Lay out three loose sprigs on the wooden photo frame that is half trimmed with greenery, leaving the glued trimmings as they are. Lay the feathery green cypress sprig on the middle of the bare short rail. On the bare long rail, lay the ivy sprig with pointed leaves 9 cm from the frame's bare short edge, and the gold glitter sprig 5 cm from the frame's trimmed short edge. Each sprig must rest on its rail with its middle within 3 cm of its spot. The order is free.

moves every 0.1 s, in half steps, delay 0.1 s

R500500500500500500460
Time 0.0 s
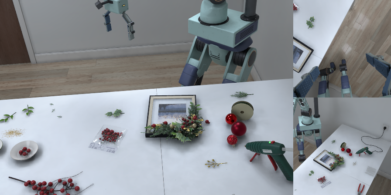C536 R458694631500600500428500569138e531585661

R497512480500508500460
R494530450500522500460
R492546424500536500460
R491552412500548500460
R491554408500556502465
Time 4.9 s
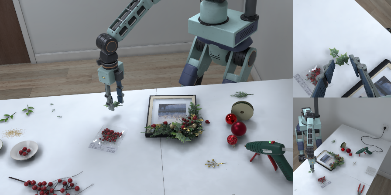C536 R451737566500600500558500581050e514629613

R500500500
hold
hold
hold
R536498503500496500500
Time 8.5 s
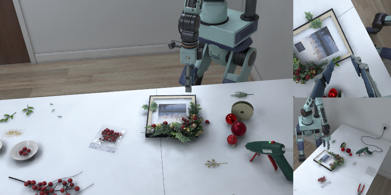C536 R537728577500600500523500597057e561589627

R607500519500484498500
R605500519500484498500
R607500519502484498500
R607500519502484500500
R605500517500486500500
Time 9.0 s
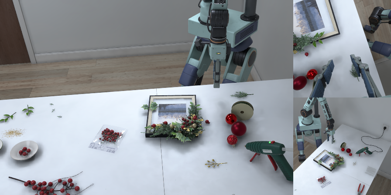C536 R566728582499600500508500600057e573586632

R607504519500488498500
R601510519500490498500
R578528513
R550542508500496498500
R524532503
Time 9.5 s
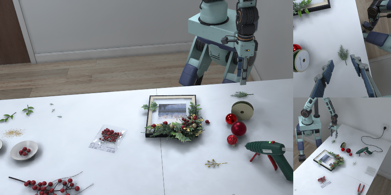C536 R590732587499600500499500600057e583588630

hold
R500500500
hold
R500506500
R496532502500502500500
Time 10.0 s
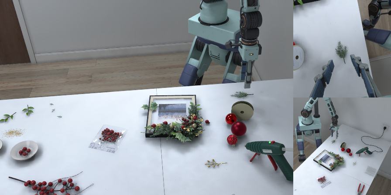C536 R592735587500600500498500600057e584589629

R494560502
R496568500
R498558500
R500542500
R500528500500502500500
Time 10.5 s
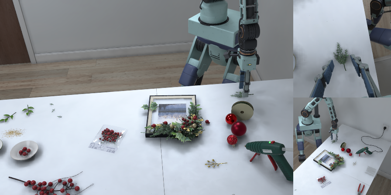C536 R591750588500600500499500600057e586598617

R500512500
R500508500500500500490
R500508500500500500490
R500510500500500500490
R500510500500500500490
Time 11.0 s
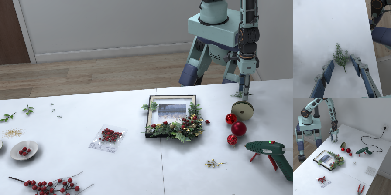C536 R591751588500600500499500600049e586598616

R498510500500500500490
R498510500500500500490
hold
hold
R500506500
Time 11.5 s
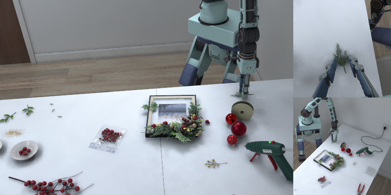C536 R591751588500600500499500600039e586598616

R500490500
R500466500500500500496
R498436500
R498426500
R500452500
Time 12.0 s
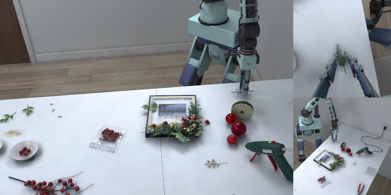C536 R591741587500600500499500600039e584591625

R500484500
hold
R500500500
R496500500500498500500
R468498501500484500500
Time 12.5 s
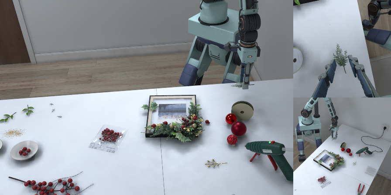C536 R591737587500600500499500600042e584590627

R436496502500470500500e446492500
R412496501500464500500
R404498499500462500500
R402500501500462500500
R400500503500462500500
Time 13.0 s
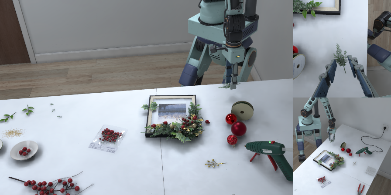C536 R571737587500600500470500595038e567588627

R402500503500462502500
R402500501500462502500
R402500501500462502500
R400500501500462502500
R402500503500462502500
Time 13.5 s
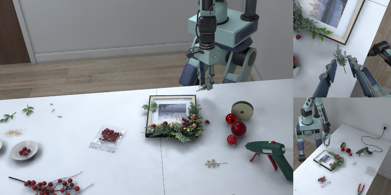C536 R545737588500600500438500579038e550590629

R402500503500462500500
R402502501500462500500
R404506501500462502500
R422524503500464502500
R440538502500466502500
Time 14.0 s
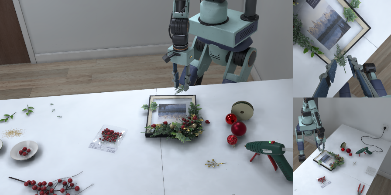C536 R519738588500600500415500552038e533594632

R466540499500476502500
R490532500500490500500
R500518500
hold
hold
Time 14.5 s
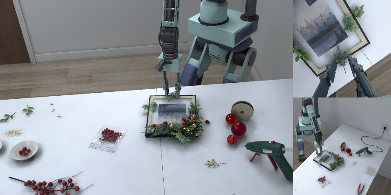C536 R513746588500600500408500539038e527600629

hold
hold
R500500500500500500513
hold
hold
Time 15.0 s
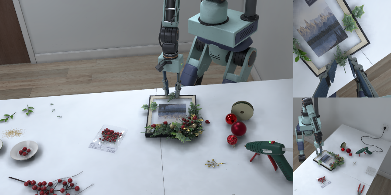C536 R513746588500600500408500539045e527599629

hold
R500496500500500500506
R500478500
R502456498
R506434486498502500500
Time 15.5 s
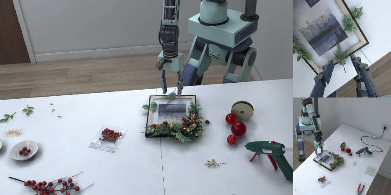C536 R513741588500600500408500539057e529597632

R509424468498502502500
R518440439496502502500
R527468417494504502500
R529488405492506502500
R529498403490506504500
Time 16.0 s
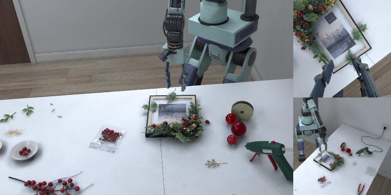C536 R518728571498600495410500543057e536593631

R529500401488506506500
R529500401488508506500
R531500403486508506500
R529500403486508506500
R529498403484508509500
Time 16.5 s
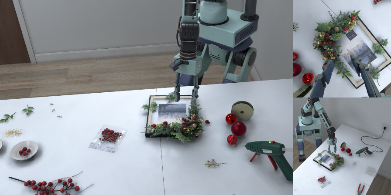C536 R526728544492599485413500549057e543600618

R529500403484508509500
R531500403484508509500
R529500401486508508500e539536455
R529498403486508508500e539540455
R527500403486508508500e541544455
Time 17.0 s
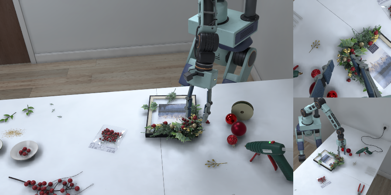C536 R534728518483595474417500556057e554609606

R531500403488508508500e541550455
R529500403490506508500
R529502403490504506500
R527508407492504504500
R522526427494504504500
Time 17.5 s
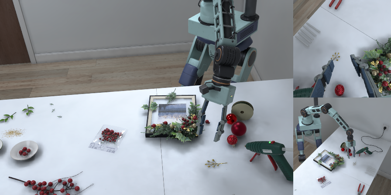C536 R542729492476592468420500561057e563627593

R513540454
R507528478496500502500
hold
hold
hold
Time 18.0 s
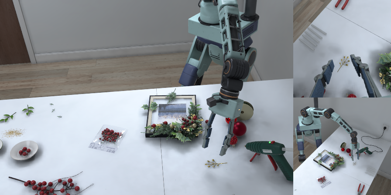C536 R544734485474591467421500561057e565636589

hold
hold
R498534500
R496566500
R496576502
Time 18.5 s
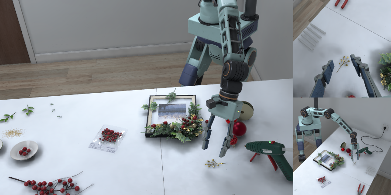C536 R544741485474591467421500561057e565640588

R498558500
R500542500
R500528500
R502512500
R500508502
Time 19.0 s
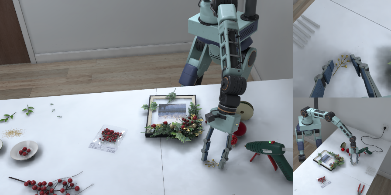C536 R543750485474590466421500561057e565646586

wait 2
R500508500
R498506498500500498490
R498506498500500498490
R498506498500500500490
R502508498500498500489
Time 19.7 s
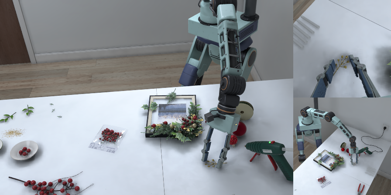C536 R543750485474590466421500561046e565646586

hold
hold
hold
hold
R500504502
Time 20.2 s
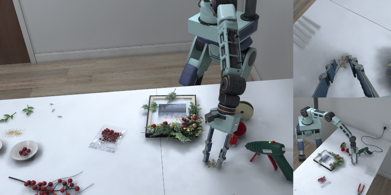C536 R543750485474590466421500561039e565646586

R500492502
R500472502
R500446500
R500426500
R500430500
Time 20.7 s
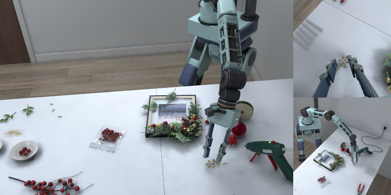C536 R543738485474590466421500561037e565639588

R500462500
hold
R500502500
hold
R500500500500500500520
hold
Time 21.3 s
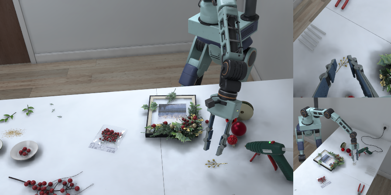C536 R543735485474590466421500561037e565636589

R500500500
R502494502
R504490502500502500500
hold
hold
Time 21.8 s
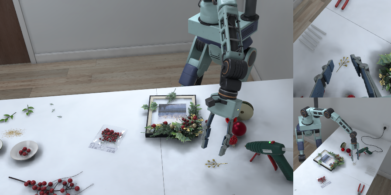C536 R544734485474591466421500561057e565636589

hold
R500532500500502500500
R500564500500504500500
R500574498
R500560498500502500500
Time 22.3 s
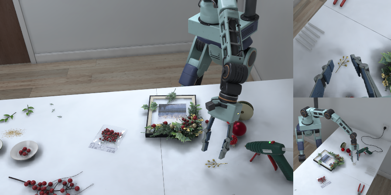C536 R544743485473591467422500563057e566643587

R500542500
R500530500
R500512500
hold
hold
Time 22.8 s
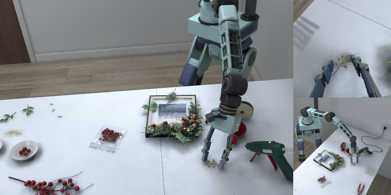C536 R544750485473591467423500564057e566647586

R498506500
R498506498500500500490
R498506498500500500490
R498506498500500500490
R498506500500500500490
R498506500500500500490
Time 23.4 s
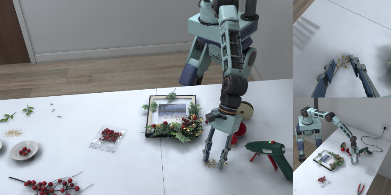C536 R544750485473590467423500564047e566648586

hold
hold
hold
R500504502
R500492502
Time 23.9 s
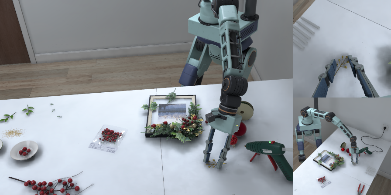C536 R543750485473590467423500564040e566648586

R500472502
R500446502
R498426500
R500430500
R500462500
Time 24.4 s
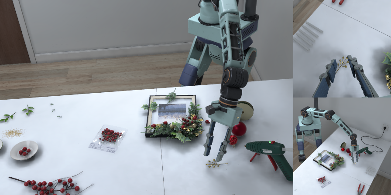C536 R543738485473590467423500563037e566638588

R500492500
hold
hold
hold
R500500500500500500520
